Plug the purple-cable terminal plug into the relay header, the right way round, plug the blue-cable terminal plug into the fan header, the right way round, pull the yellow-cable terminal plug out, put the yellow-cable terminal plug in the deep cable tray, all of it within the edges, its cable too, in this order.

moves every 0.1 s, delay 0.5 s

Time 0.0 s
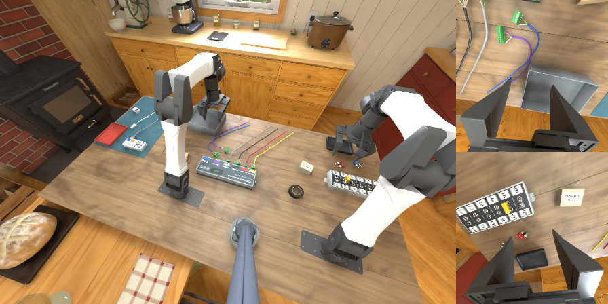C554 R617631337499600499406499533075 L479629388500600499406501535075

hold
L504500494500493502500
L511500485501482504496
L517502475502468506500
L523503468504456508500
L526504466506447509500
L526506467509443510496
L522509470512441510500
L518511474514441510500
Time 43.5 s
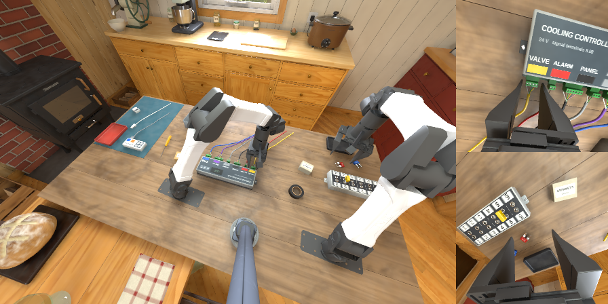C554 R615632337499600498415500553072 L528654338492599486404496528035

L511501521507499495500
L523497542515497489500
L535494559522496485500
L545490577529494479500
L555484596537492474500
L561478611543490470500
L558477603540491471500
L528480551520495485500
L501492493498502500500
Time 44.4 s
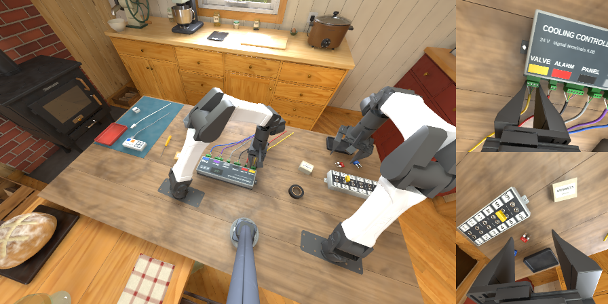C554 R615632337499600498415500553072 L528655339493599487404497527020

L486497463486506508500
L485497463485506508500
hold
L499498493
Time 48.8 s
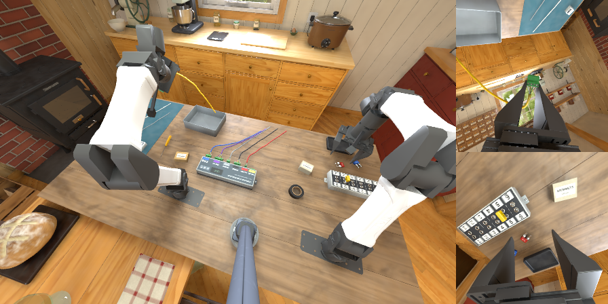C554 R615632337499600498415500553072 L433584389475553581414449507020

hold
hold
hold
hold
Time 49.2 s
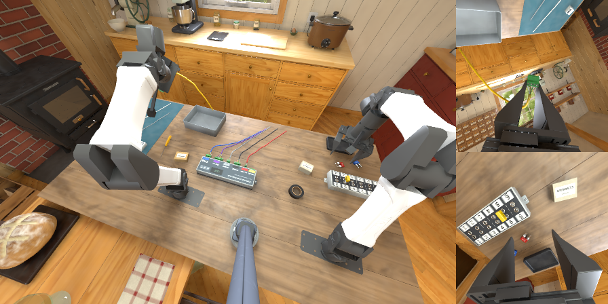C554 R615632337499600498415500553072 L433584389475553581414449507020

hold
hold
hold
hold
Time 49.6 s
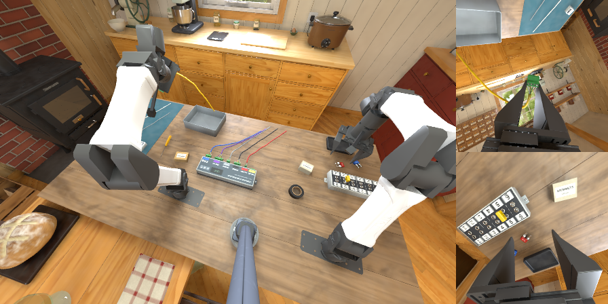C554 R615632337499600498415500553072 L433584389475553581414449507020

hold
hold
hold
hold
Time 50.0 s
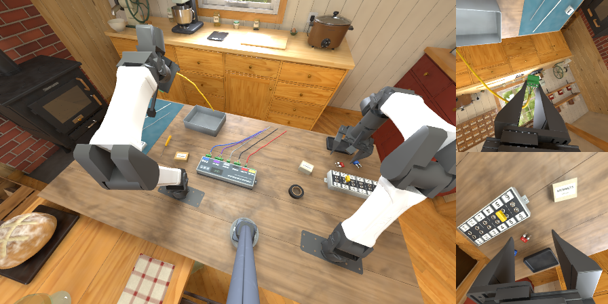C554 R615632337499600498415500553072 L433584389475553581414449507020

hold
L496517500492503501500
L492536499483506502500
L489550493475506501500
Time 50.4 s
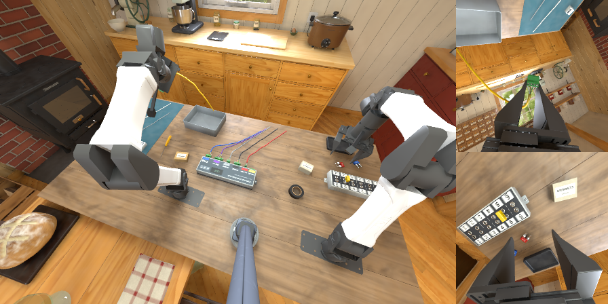C554 R615632337499600498415500553072 L433584389475553581414449507020

L490554486473505498500
L495552477473499493500
L501549471474492490500
L509545471474486488500
L516542475475482488500
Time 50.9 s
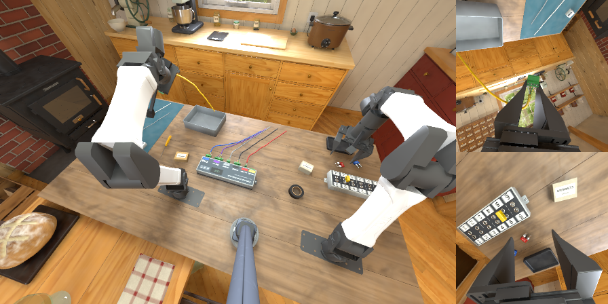C554 R615632337499600498415500553072 L432588389476558578415449512020

L523537481478476489500
L529529489482472491500
L536523497486467493500
L540521504490463495500
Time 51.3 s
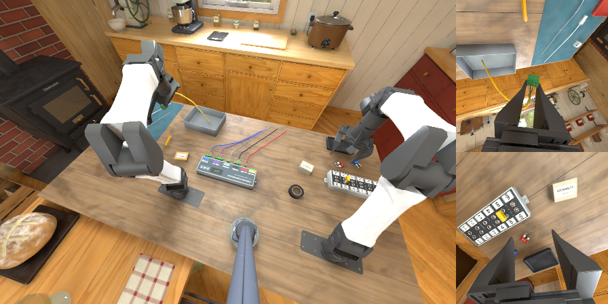C554 R615632337499600498415500553072 L430605383481580557412460526020

L544520511493461498500
L545518516497460500500
L544517522500459501500
L542517526503459501500
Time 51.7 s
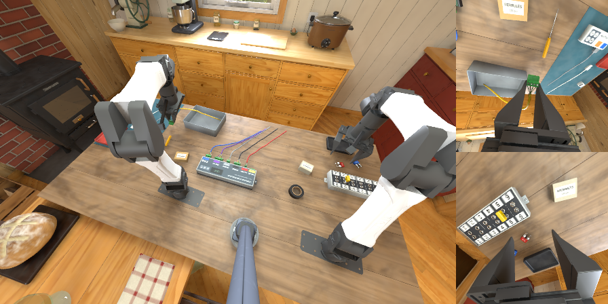C554 R615632337499600498415500553072 L436617376482593532404477514020

L539518531506458501500
L537520533507458500500
L535523537508458498500
L531526540508458496500
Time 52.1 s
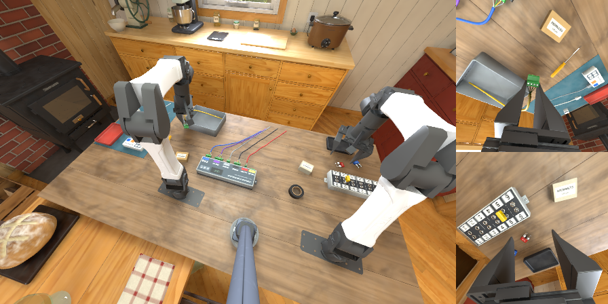C554 R615632337499600498415500553072 L451626378478597510407482469020

L524529542507459493500
L516533541506461492500
L509537534502466491500
L501539525499471492500
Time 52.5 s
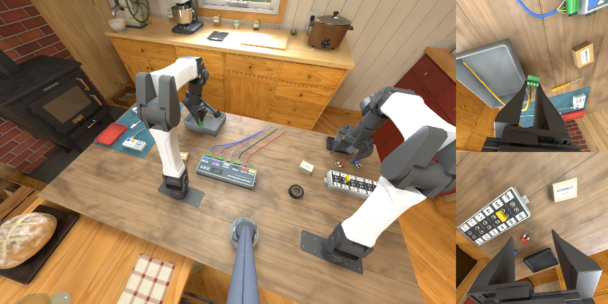C554 R615632337499600498415500553072 L465632388475597504433485427020

L497535519498478492500
L497530516499483493500
L496527511499487493500
L496526508498489494500
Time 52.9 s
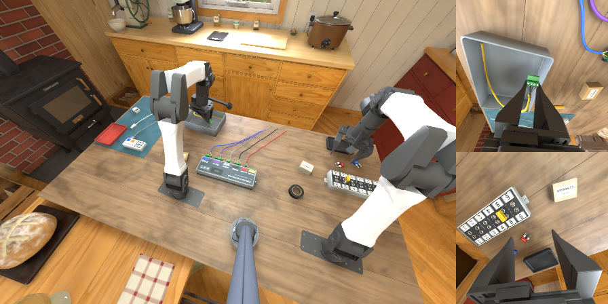C554 R615632337499600498415500553072 L473641401480598500475495403020

L496521504498492496500
hold
hold
hold
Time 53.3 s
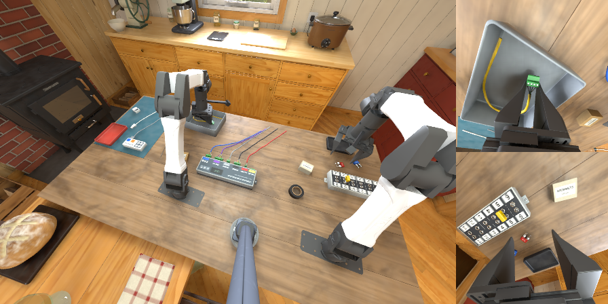C554 R615632337499600498415500553072 L473652408490599496503496400020

L499506500499499500521
hold
hold
L500506500
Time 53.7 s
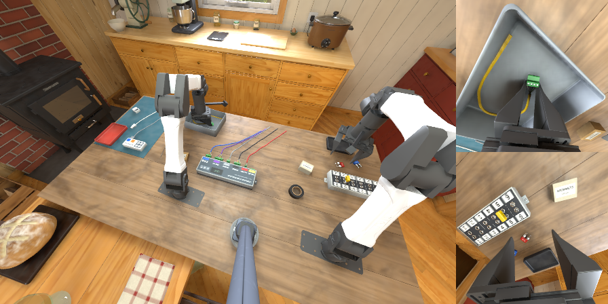C554 R615632337499600498415500553072 L472657410495600494512495401020

L504498501500499499500
L510483502501500499500
L510468503502500499500
L507455505
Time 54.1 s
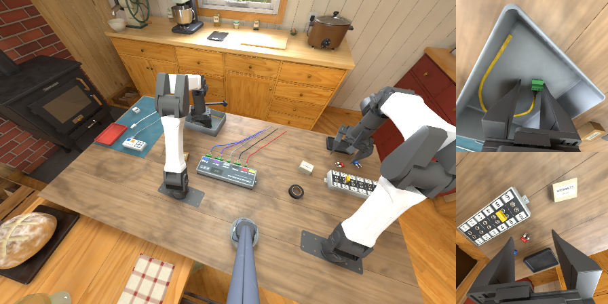C554 R615632337499600498415500553072 L472657410495600494512494401041

L499447502504500499500
L494442495
L490445481
L486454465501500499500
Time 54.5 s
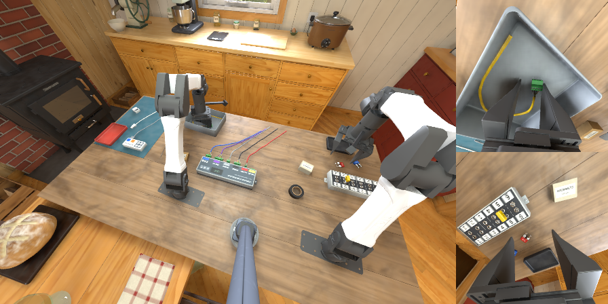C554 R615632337499600498415500553072 L474655410495600493512494401041

L486465459500500500500
L489476461499500500500
L493486472
L495493484
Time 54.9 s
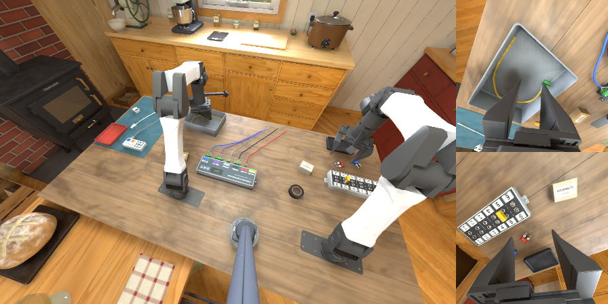C554 R616632337499600498415500553072 L474642410495600495512495401041

L497496491
hold
hold
hold
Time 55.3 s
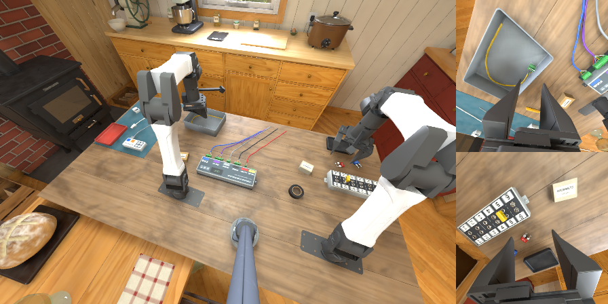C554 R615632337499600498415500553072 L470629398496600496512496401041

hold
hold
hold
hold
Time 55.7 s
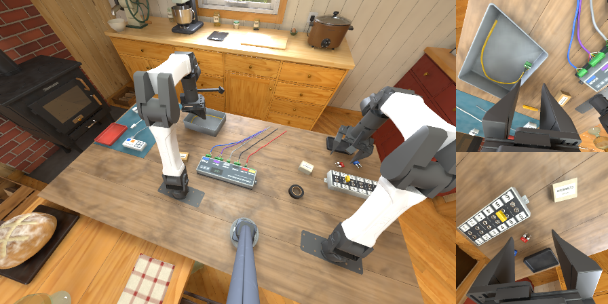C554 R615632337499600498415500553072 L469628395496600495512496401041

hold
hold
hold
hold
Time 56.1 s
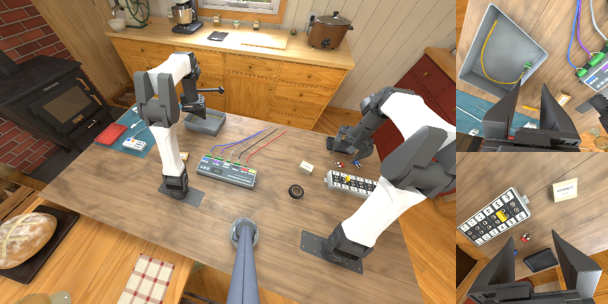C554 R615632337499600498415500553072 L469628395496600495512496401041

hold
hold
hold
hold
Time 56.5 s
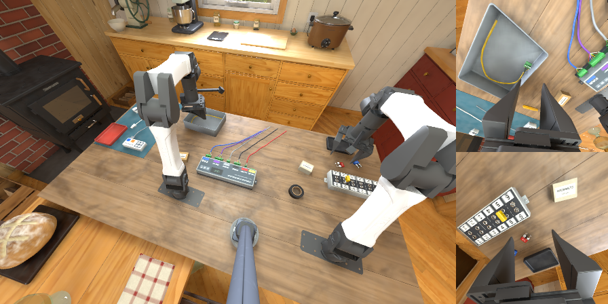C554 R615632337499600498415500553072 L469628395496600495512496401041

done
